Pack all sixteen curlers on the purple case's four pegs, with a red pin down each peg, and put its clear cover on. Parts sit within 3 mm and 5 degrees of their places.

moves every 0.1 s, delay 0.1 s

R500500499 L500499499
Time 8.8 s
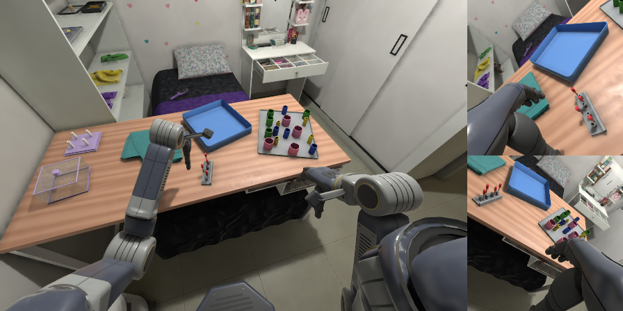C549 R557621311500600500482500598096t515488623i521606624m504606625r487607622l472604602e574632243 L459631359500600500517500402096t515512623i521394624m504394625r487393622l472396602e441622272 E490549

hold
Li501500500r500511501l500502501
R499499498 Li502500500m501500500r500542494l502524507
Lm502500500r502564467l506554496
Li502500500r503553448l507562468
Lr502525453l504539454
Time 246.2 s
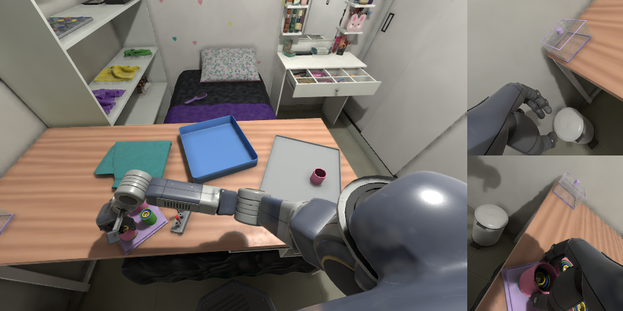C549 R415649298500600498400500498043t515517625i523576626m506575625r490542556l478541551e516617301 L358626241500600500598500481029t514475624i524431625m506431625r490460566l479461560e424630199 E474549

R501507499500500500500t501503500i500498500m500499500
R501503500t500499500i500501500m500501500r500499500
R501501500t499498500i500502500m500502500r500499500
Rt499497500i500503500m500504500
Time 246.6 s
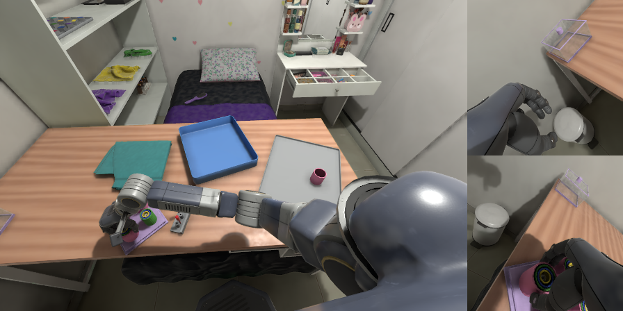C549 R415652298500600498400500498045t516516625i524577626m506576625r490542556l478541551e516618300 L358626241500600500598500481029t514475624i524431625m506431625r490460566l479461560e424630199 E474549

Rt499496500i500504500m500505500
Rt500494500i500507500m500507500r500500503l500499503
Rr500499504
Rr500499507l501498506
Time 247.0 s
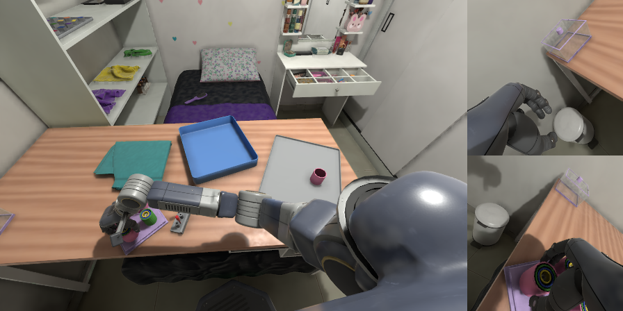C549 R415652298500600498400500498056t515511625i524582626m506582625r490542558l478541552e516618300 L358626241500600500598500481029t514475624i524431625m506431625r490460566l479461560e424630199 E474549

R502496499l501499503
R501491499r500499504l500500502
R503483501r500500502l500500502e498494507
R507475502r500500502e500493510
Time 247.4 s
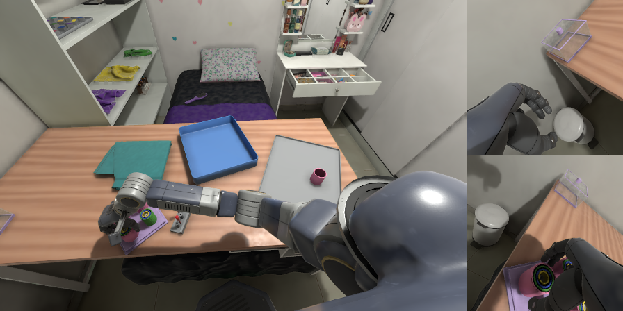C549 R415650298500600498400500498060t515509625i524585626m506584625r490540564l478540556e516618301 L358626241500600500598500481029t514475624i524431625m506431625r490460566l479461560e424630199 E474549

R515474504r500500502
R527482508500502500500l500500502
R539491512500506500500
R548497515500509500500
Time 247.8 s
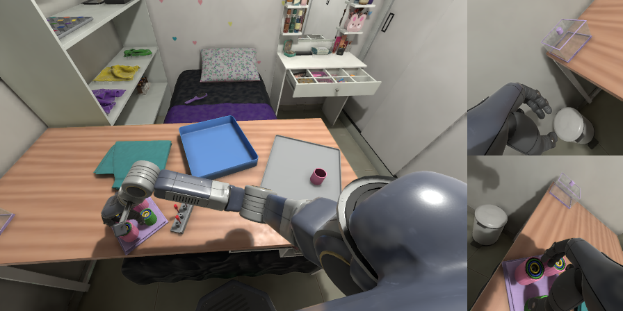C549 R424641301500600498400500501060t515509625i524585626m506584625r490540566l478539559e520617303 L358626241500600500598500481029t514475624i524431625m506431625r490460566l479461560e424630199 E474549

R552499515500511500500l501500501
R552500516500512499500
R552500516500512499500
R552500516500512499500
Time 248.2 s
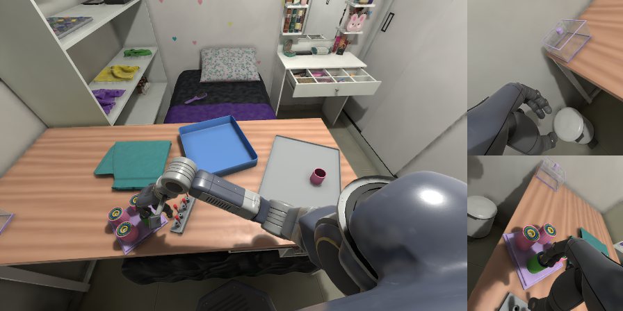C549 R445640308499600499402500517060t515509625i524585626m506584625r490540566l479539560e536626296 L357626241500600500598500481029t514475624i524431625m506431625r490460566l479461560e424630199 E474549

R552500516500512499500
R552500516500512499500
R552501516500512499500
R552501516500512499500
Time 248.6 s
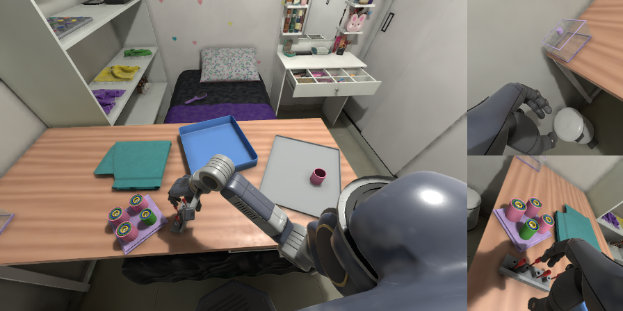C549 R467640315499600498406500535060t515509625i524585626m506584625r490540566l479539560e547633281 L357626241500600500598500481029t514475624i524431625m506431625r490460566l479461560e424630199 E474549

R552500516500512499500
R552500517500511499500
R553501517500511499500
R552501516500512499500
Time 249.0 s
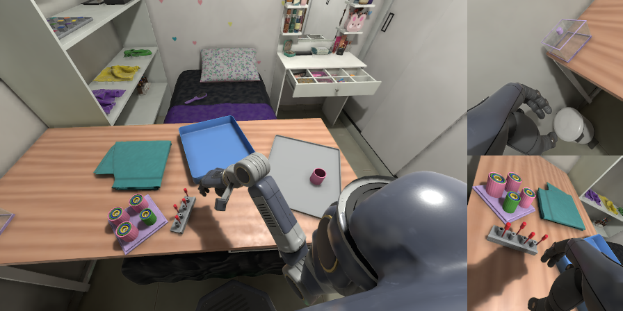C549 R489640323499600499414500551060t515509625i524585626m506584625r490540566l479539560e548636265 L357626241500600500598500481029t514475624i524431625m506431625r490460566l479461560e424630199 E474549

R552500516501512499500
R552500516501512499500
R552500516500512500500
R552500516500512500500
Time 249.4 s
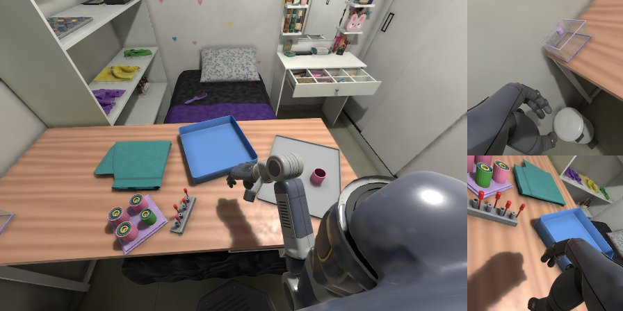C549 R512640330499600499425500566060t515509625i524585626m506584625r490540566l479539560e546636256 L357626241500600500598500481029t514475624i524431625m506431625r490460566l479461560e424630199 E474549

R551500517500512499500
R551500517500512499500
R552500516500512500500
R552500516500512500500
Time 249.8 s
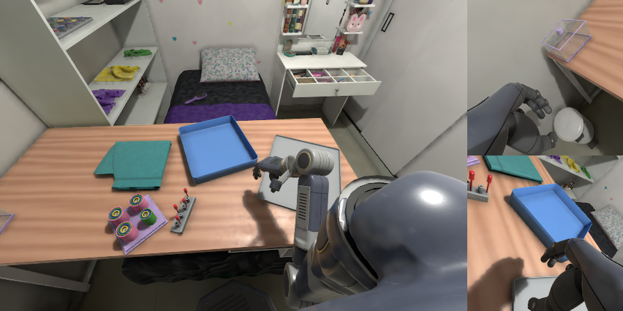C549 R534640337499600500438500579060t515509625i524585626m506584625r490540566l479539560e546636259 L357626241500600500598500481029t514475624i524431625m506431625r490460566l479461560e423630199 E474549

R551500516500512499500e513499515
R551500516500512499500e516498515
R551499515500512500500e517497515
R551499515501512500500
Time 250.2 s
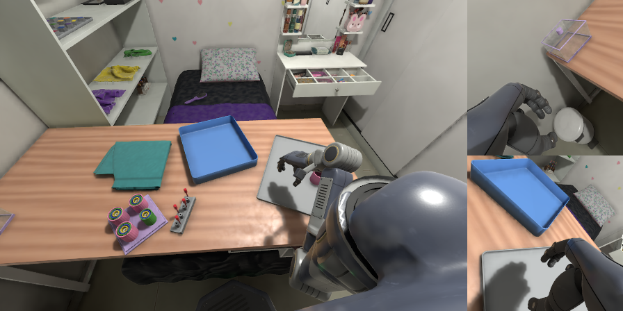C549 R556641345499600499453500589060t515509625i524585626m506584625r490540566l479539560e551635266 L357626241500600500598500481029t514475624i524431625m506431625r490460566l479461560e423630199 E474549

R551500516501512499500
R551500516500512499500
R549501515500511499500
R545504514501511500500
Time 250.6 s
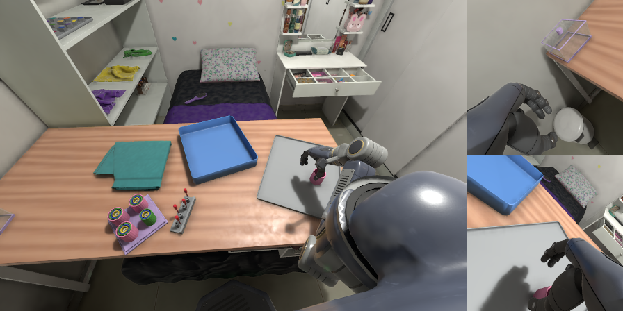C549 R578641352499600500470500595060t515509625i524585626m506584625r490540566l479539560e558633273 L357626241500600500598500481029t514475624i524431625m506431625r490460566l479461560e424630199 E474549

R535508511501509500500
R521511506500505499500
R509510501500502499500
R502505499
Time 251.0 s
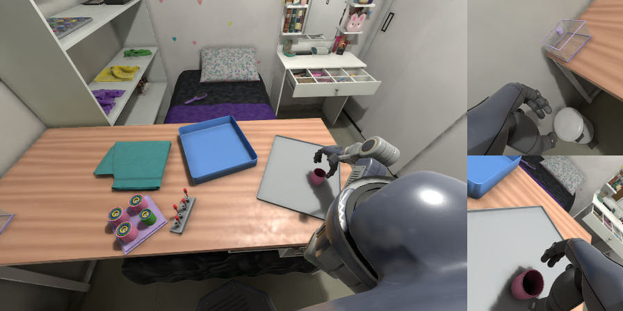C549 R591645356500600500480500598060t515509625i524585626m506584625r490540566l479539560e563632277 L357626241500600500598500481029t514475624i524431625m506431625r490460566l479461560e423630199 E474549

hold
hold
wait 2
R499500499
R499500500
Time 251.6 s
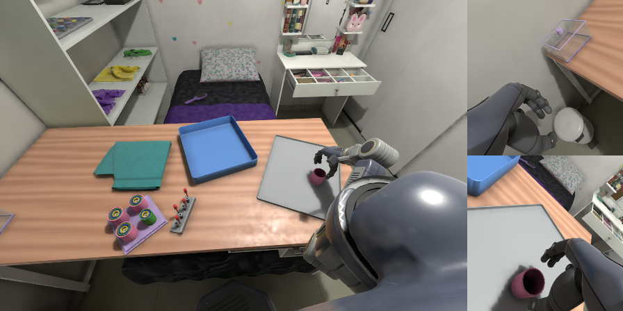C549 R591645356500600500481500598060t515509625i524585626m506584625r490540566l479539560e563632276 L357626241500600500598500481029t514475624i524431625m506431625r490460566l479461560e423630199 E474549

hold
hold
hold
R500503498
R500508498
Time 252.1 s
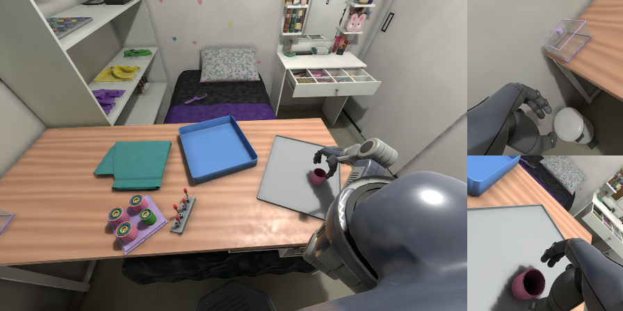C549 R591646356500600500481500598060t515509625i524585626m506584625r490540566l479539560e562632276 L357626241500600500598500481029t514475624i524431625m506431625r490460566l479461560e423630199 E474549

R500514498
R500517498
R500515499
R501511499t500503500i500496500m500496500
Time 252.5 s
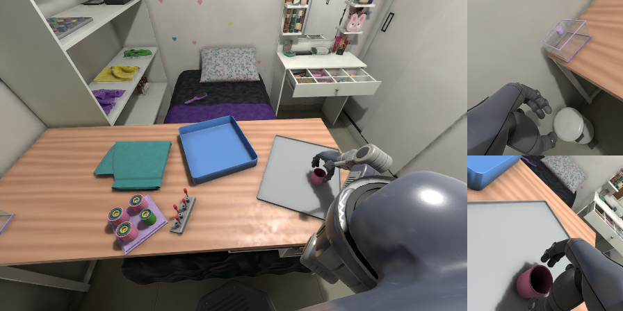C549 R591652356500600500481500598060t515509625i524585626m506584625r490540566l479539560e560633274 L357626241500600500598500481029t514475624i524431625m506431625r490460566l479461560e423630199 E474549

R500506499t500511500i500489500m500489500
R500503499t500501500i500497500m500496500
Rt500505499i500498499m500498499r500500499l500500499
Ri500496500m500497500
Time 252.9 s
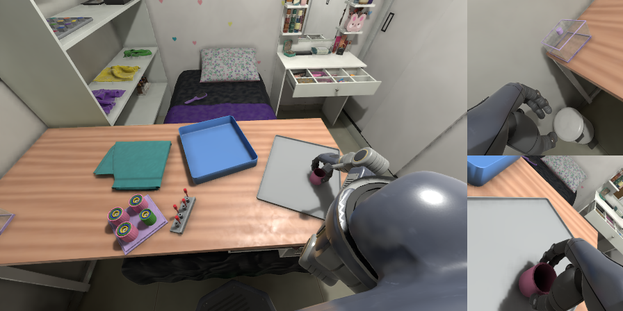C549 R591655356500600500481500598048t515514625i524578626m506577625r490540566l479539560e559633273 L357626241500600500598500481029t514475624i524431625m506431625r490460566l479461560e423630199 E474549

Rt500504500i500495500r500501500l500499500
Rt500504500r500500501l500500501
Ri499500500m500501500
Rt500509499i499499499m500499499r500500498l500501498
R501499499t501513498i499496499m500497498r500500497l501500497
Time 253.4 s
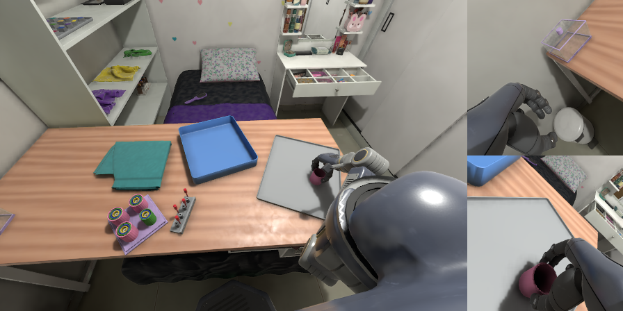C549 R591654356500600500481500598045t515516624i524576626m506576626r490540566l479539560e559633273 L357626241500600500598500481029t514475624i524431625m506431625r490460566l479461560e423630199 E474549

R501493499t501511498m500495498l501500497
R500485499t501511499i500493500m500494499r500500497l501500497
R500471500i500493499r500500497
R499460499l500500498
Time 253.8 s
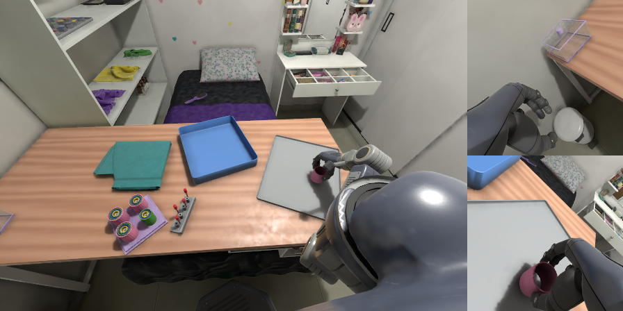C549 R591650356500600500481500598043t515518624i524576626m506576625r490540563l479540556e560633274 L357626241500600500598500481029t514475624i524431625m506431625r490460566l479461560e423630199 E474549

R493456497r500500497l500500498
R484459495e511495509
R470472491500498500500t501512498r500501497l500501498
R457486487500496500500
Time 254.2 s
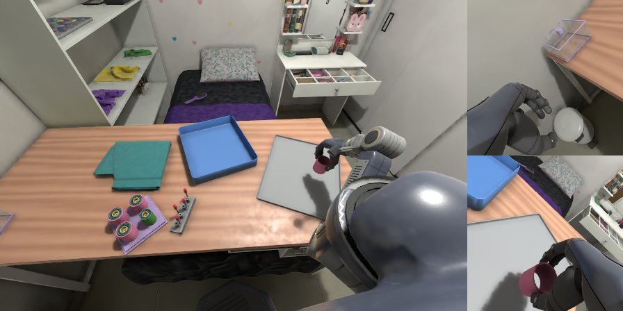C549 R586632355500600500480500598043t515517625i524576625m506575625r490540560l479540554e565630279 L357626241500600500598500481029t514475624i524431625m506431625r490460566l479461560e423630199 E474549

R450495485500492501500
R448498485500488501500r500501498l500501498
R448499485500486500500
R448500485500486500500
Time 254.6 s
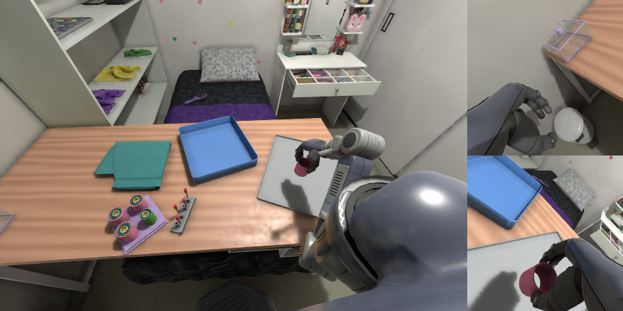C549 R564630349500600501467499594043t515518624i524576625m506575625r490541557l478541552e559633275 L357626241500600500598500481029t514475624i524431625m506431625r490460566l479461560e424630199 E474549

R448500484499486501500r499501499
R448500484499486501500
R448500485500486500500
R448500485500486500500
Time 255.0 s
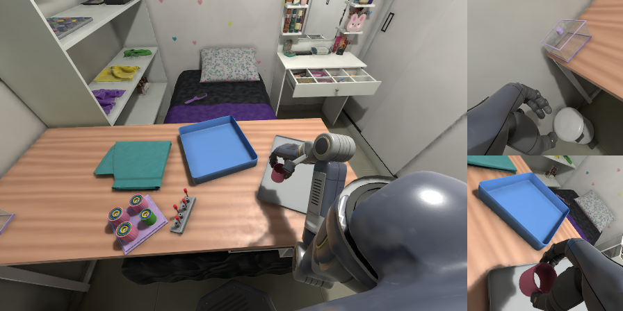C549 R541630342500600500448500585043t515518624i524576625m506575625r490542556l478541551e553635271 L357626241500600500598500481029t514475624i524431625m506431625r490460566l479461560e424630199 E474549

R448499485500486501500
R448499485500486501500
R449500485500486501500
R449500485500486501500
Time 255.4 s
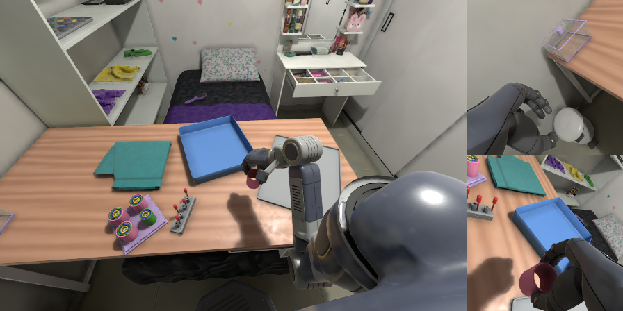C549 R517630336500600500431500572043t515518624i524576625m506575625r490542556l478541551e550635269 L357626241500600500598500481029t514475624i524431625m506431625r490460566l479461560e424630199 E474549

R448500485500486500500e503498514
R448499485500486500500
R449499485500486501500
R448500485500486501500
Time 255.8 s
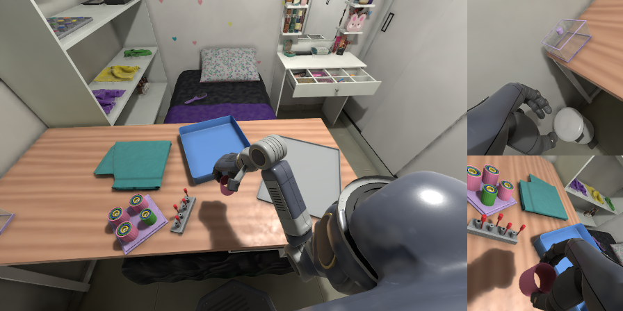C549 R494630329501600500417501556043t515518624i524576625m506575625r490542556l478541551e551634275 L357626241500600500598500481029t514475624i524431625m506431625r490460566l479461560e424630199 E474549

R448500485500487501500
R449499485500487501500
R449499485500486501500
R448499486500486501500
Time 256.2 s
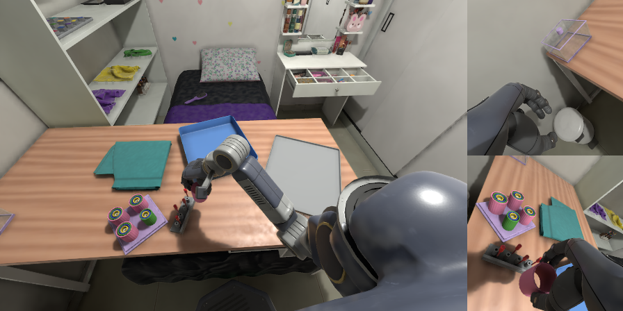C549 R471630323501600500407501537043t515518624i524576625m506575625r490542556l478541551e547631287 L357626241500600500598500481029t514475624i524431625m506431625r490460566l479461560e424630199 E474549

R448499486500486501500
R448499486500486501500e475482528
R448499485500486501500e472481525
R450500486500487501500e469481520
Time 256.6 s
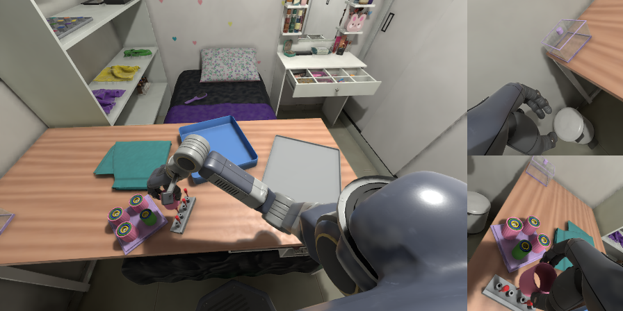C549 R448630316501600500401501516043t515518624i524576625m506575625r490542556l478541551e537624300 L357626241500600500598500481029t514475624i524431625m506431625r490460566l479461560e424630199 E474549

R454504487500488502500
R461508490500489502500
R476511494500493501500
R490511498
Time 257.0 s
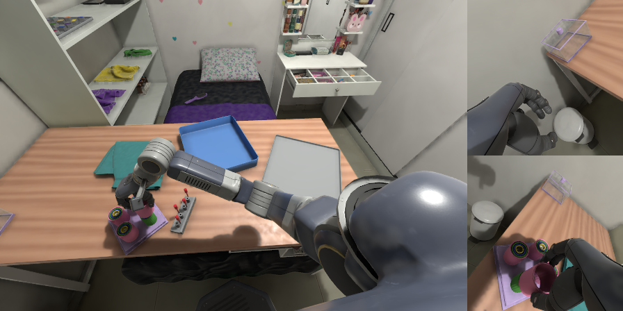C549 R429633311501600500400501499043t515518624i524576625m506575625r490542556l478541551e525617306 L358626241500600500598500481029t514475624i524431625m506431625r490460566l479461560e424630199 E474549

R499507500
R502502500500500501500
hold
hold
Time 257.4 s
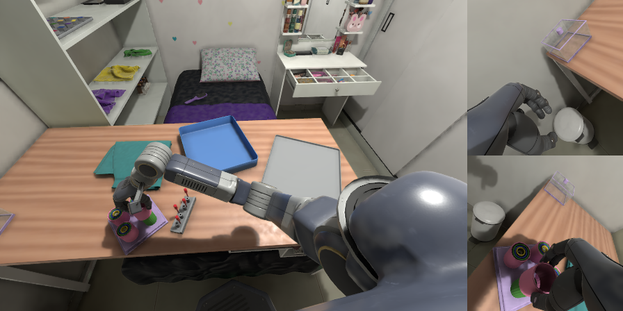C549 R427636310500600500400500498043t515518624i524576625m506575625r490542556l478541551e523617306 L358626241500600500598500481029t514475624i524431625m506431625r490460566l479461560e424630199 E474549

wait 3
R502499500
hold
R502499500
hold
hold
R502501500
R502502500
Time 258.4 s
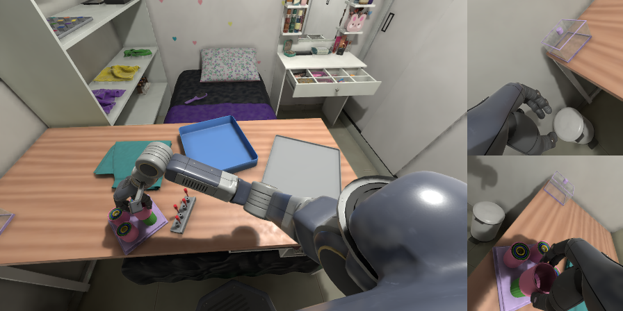C549 R428636311500600500400500498043t515518624i524576625m506575625r490542556l478541551e523617306 L358626241500600500598500481029t514475624i524431625m506431625r490460566l479461560e424630199 E474549

R503502500
R503502500
R502502499
R501503499
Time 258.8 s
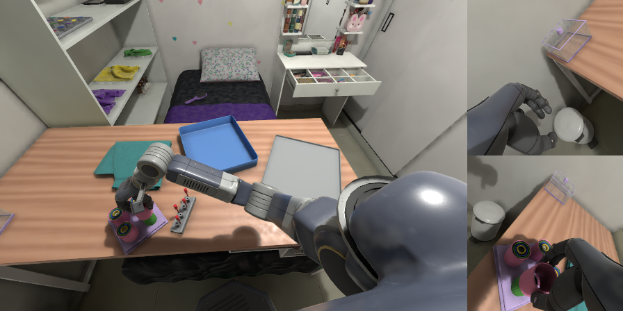C549 R428637311500600500400500498043t515518624i524576625m506575625r490542556l478541551e524618305 L358626241500600500598500481029t514475624i524431625m506431625r490460566l479461560e424630199 E474549

R501505499
R501506499t502512498r500501500
R502504500
R502501500
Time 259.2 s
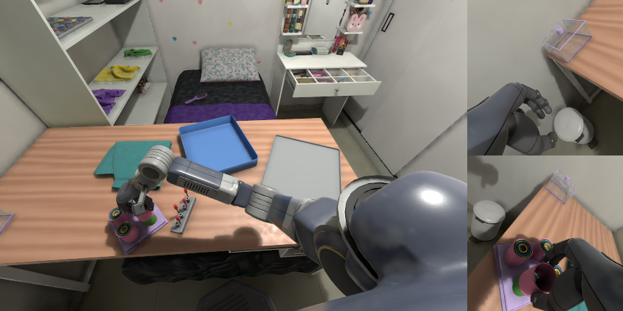C549 R428639311500600500400500498043t515518624i524576625m506575625r490542556l478541551e525618304 L358626241500600500598500481029t514475624i524431625m506431625r490460566l479461560e424630199 E474549

hold
hold
R501504499
R501511499
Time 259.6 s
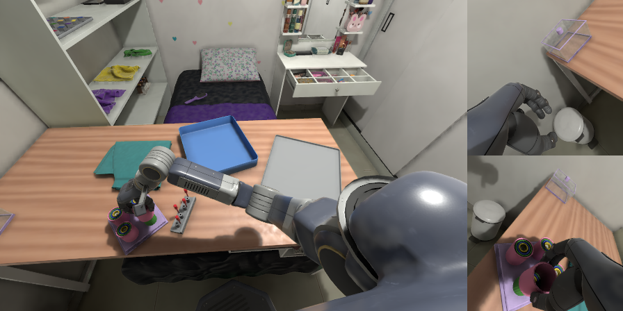C549 R428640311500600500400500498043t516518624i524576625m506575625r490543556l478541551e525619304 L358626241500600500598500481029t514475624i524431625m506431625r490460566l479461560e424630199 E474549

R501520499501500500500
R501525499
R501521499
R501514499t500509499i499496500m500496499
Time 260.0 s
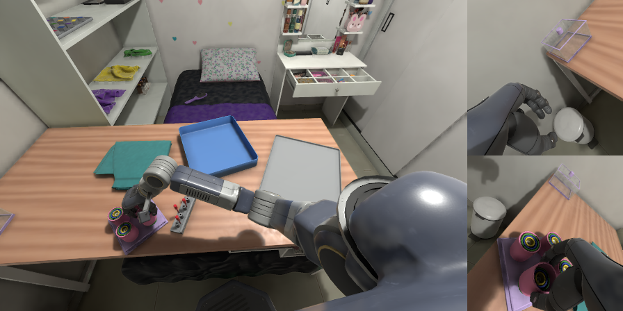C549 R428649310500600500400500498043t516518624i524576625m506575625r490543556l478541551e526621301 L358626241500600500598500481029t514475624i524431625m506431625r490460566l479461560e424630199 E474549

R501507500t500503500i500498500m500499500
R501503500t500499500i500501500m500501500
Rt500498500i500502500m500502500
Rt500497500i500503500m500503500
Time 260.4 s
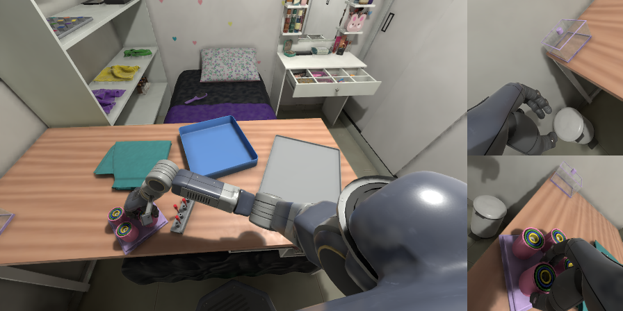C549 R428652311500600500400500498046t516516625i524578625m506577625r490543556l478541551e527622300 L357626241500600500598500481029t514475624i524431625m506431625r490460566l479461560e424630199 E474549

Rt500496500i500504500m500504500
Rt500493500i500506500m500507500r500499502l500500503
Rt499495500r500498506l500499503
Rr500499504l501498506
R502498499
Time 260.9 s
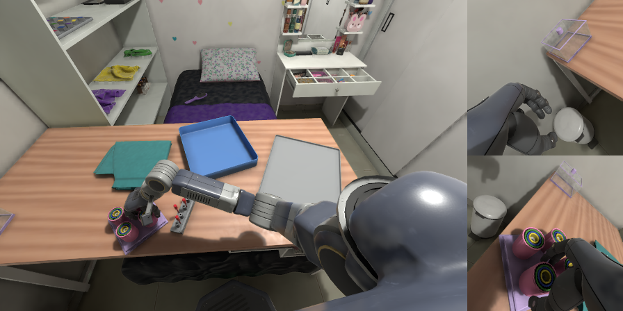C549 R428652311500600500400500498058t516510625i524583625m506583625r490542558l478541553e527622300 L358626241500600500598500481029t514475624i524431625m506431625r490460566l479461560e424630199 E474549

R502493499r500498503l500500503
R502487500r500498504l500500502
R503478500l500500502
R509474498
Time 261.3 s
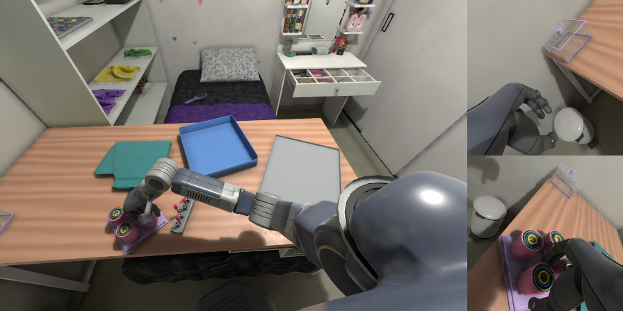C549 R428649310500600500400500498060t515509625i524584625m506584625r490540563l478540557e527622301 L358626241500600500598500481029t514475624i524431625m506431625r490460566l479461560e424630199 E474549

R519479497r500501501
R530487495t500505500i500494500m500494500r500501501l501500501e519507497
R540494494t500511500i500488500m500488500
R545499493t500511500i500488500m500488500r500500501
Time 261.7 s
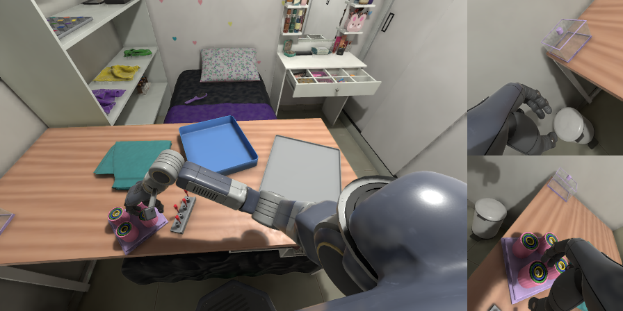C549 R436640309500600501400500498058t515510625i524583625m506583625r490540565l478540559e531622301 L358626241500600500598500481029t514475624i524431625m506431625r490460566l479461560e424630199 E474549

R542501493t500511500i500488500m500488500
R534502494t500510500i500495500m500495500
R523504496t500503500i500495500m500495500
R513504498t500504500i500497500m500497500
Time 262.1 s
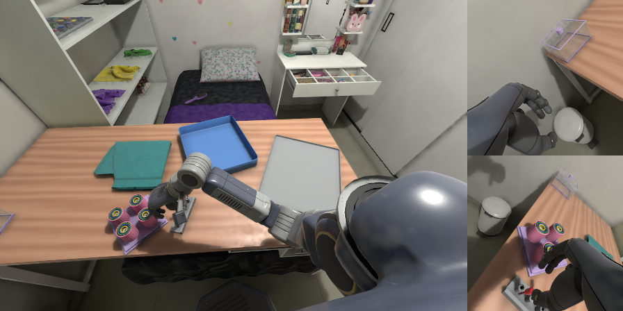C549 R452640307499600501400499498031t515523625i524569625m506569625r490540566l479539560e542629291 L357626241500600500598500481029t514475624i524431625m506431625r490460566l479461560e424630199 E474549

Rt500503499m500497499
Rt500501500m500499500
Rt500502500
hold
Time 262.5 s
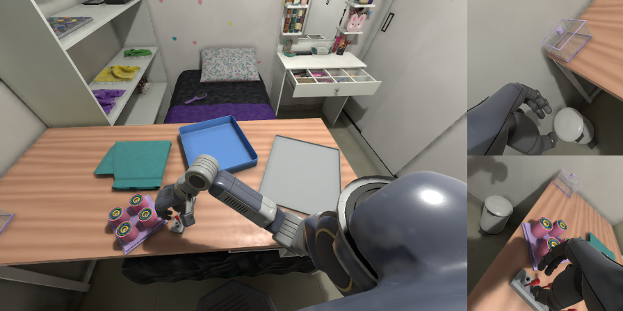C549 R456642307500600500400500498024t515527624i524566625m506566625r490540566l479539560e544630288 L357626241500600500598500481029t514475624i524431625m506431625r490460566l479461560e424630199 E474549

hold
R501501501
R500503503
R499504504
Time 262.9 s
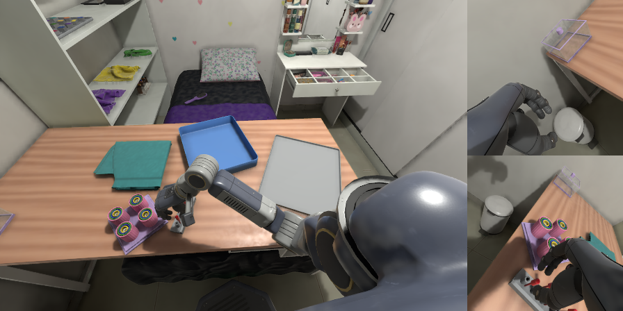C549 R455642307500600500400500498023t515528625i524566625m506566625r490540566l479539560e544630289 L357626241500600500598500481029t514475624i524431625m506431625r490460566l479461560e424630199 E474549

R499504503
R500507502
R501510500
R502511499
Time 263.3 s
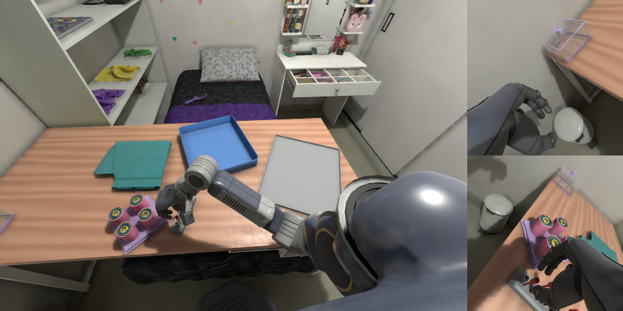C549 R455645308500600500400500498023t515528625i524566625m506566625r490540566l479539560e544630288 L357626241500600500598500481029t514475624i524431625m506431625r490460566l479461560e424630199 E474549

R502511499t500505500i500495500m500496500
R501507500m500495500
R501503500t500505500i500494500m500495500
Rt500505500i500494500m500495500
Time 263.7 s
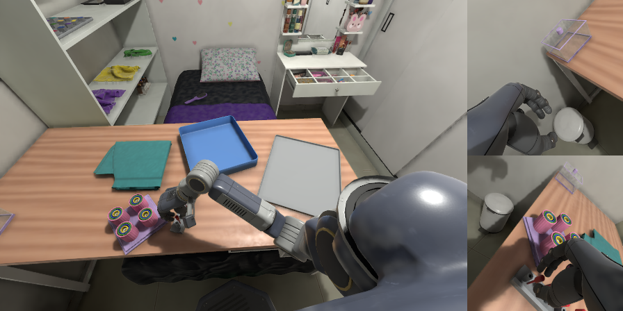C549 R455649308500600500400500498015t515532625i524562626m506562625r490540566l479539560e544632286 L357626241500600500598500481029t514475624i524431625m506431625r490460566l479461560e424630199 E474549

Rt500505500i500494500m500495500
R501500499t500505500i500494500m500495500
Rt500505500i500494500m500495500
Rt500500499i499499500m500495500
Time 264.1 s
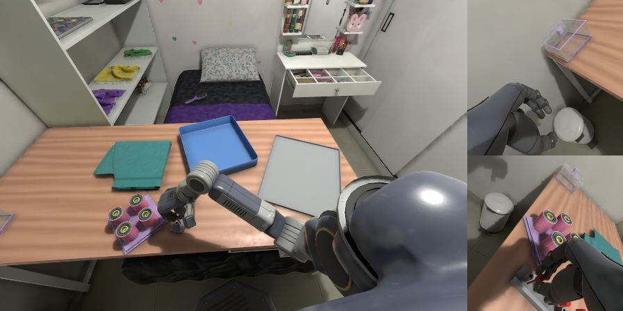C549 R455649308500600500400500498005t515536625i524556626m506557626r490540566l479539560e545632285 L357626241500600500598500481029t514475624i524431625m506431625r490460566l479461560e424630199 E474549

Ri499500499m500494500
Rt501507498i499495498m500499499r500500499
Rt501513497i499493498m500499498r500500497l500500497
R502498500
